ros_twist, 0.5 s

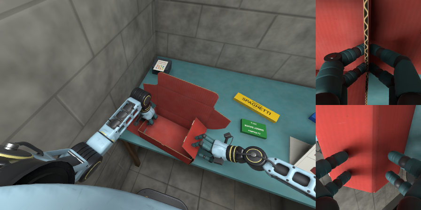R 385 -81 896, 18 79 -58, -13 -57 -81, 57, tips 19 -37 119, 19 36 119, -19 36 119, -19 -37 119. L 475 185 843, 9 -7 -99, 21 98 -5, 0, tips 18 6 130, 19 -6 129, -19 -7 129, -19 6 128. Base. Head 17 54. Camera 119 19 1511, 57 18 -80, 30 -95 0

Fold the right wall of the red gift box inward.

right_twist: {linear: {x: 0.006, y: 0.020, z: -0.014}, angular: {x: -0.53, y: 0.12, z: 0.01}}
right_gripper: {position: 0.057}
right_thumb: {thumb_x: 0.000, thumb_y: 0.000, thumb_z: 0.000}
right_index: {index_x: 0.000, index_y: 0.000, index_z: 0.000}
right_middle: {middle_x: 0.000, middle_y: 0.000, middle_z: 0.000}
right_ring: {ring_x: 0.000, ring_y: 0.000, ring_z: 0.000}
left_twist: {linear: {x: 0.000, y: 0.000, z: 0.000}, angular: {x: 0.00, y: 0.00, z: 0.00}}
left_gripper: {position: 0.000}
left_thumb: {thumb_x: 0.000, thumb_y: 0.000, thumb_z: 0.000}
left_index: {index_x: 0.000, index_y: 0.000, index_z: 0.000}
left_middle: {middle_x: 0.000, middle_y: 0.000, middle_z: 0.000}
left_ring: {ring_x: 0.000, ring_y: 0.000, ring_z: 0.000}
cmd_vel: {linear: {x: 0.000, y: 0.000}, angular: {z: 0.000}}
head: {pan: 0.00, tilt: 0.00}
